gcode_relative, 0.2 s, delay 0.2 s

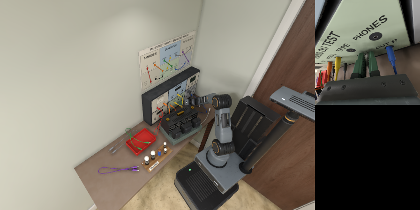R 1 -543 64, 47 -75 -46, -83 -20 -53, 11. Base. Camera 758 256 1039, -39 -62 -68, -85 52 1

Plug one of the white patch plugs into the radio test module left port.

G91 G1 X0.0 Y3.3 Z0.0 A0.1 B0.1 C0.1 S24.6
